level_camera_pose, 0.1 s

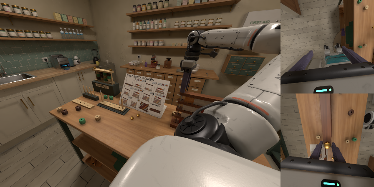R 256 240 496, 0 100 0, -61 0 -79, 40. L -299 34 -33, 0 100 0, 46 0 89, 128. Base. Head -63 29. Camera 526, 0 48 88, 100 0 0
R564560374500600500439500421040 L425509242500600500546500589128 B500500500 E500500

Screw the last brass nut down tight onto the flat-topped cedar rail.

R564560374500600500440500420040
